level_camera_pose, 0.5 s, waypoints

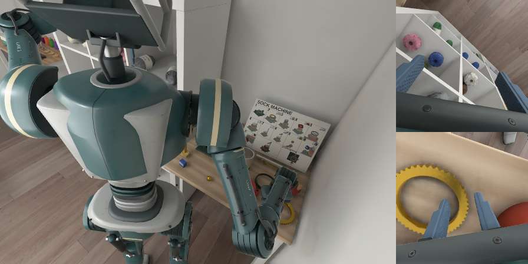R 352 771 423, 0 100 0, -100 0 7, 38. L -336 344 874, 0 100 0, -100 0 6, 110. Base. Camera 801, 4 65 76, 100 -6 0
R588693356500600500400500507038 L416586468500600500400500506110 B500500500

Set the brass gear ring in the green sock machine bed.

R588696356500600500400500507000
